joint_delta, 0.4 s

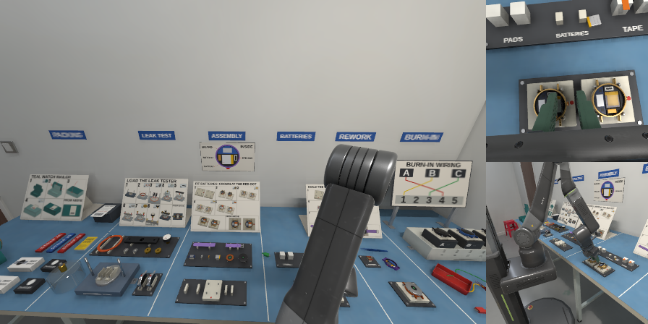R joints 27 38 113 70 20 73, 423 -130 45, 46 12 -88, 26 -97 0, 26. Torso joints 460. Base. Camera -81 27 742, 89 28 -35, 30 -96 0

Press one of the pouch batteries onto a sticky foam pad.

R493481496433521556503 B500500500
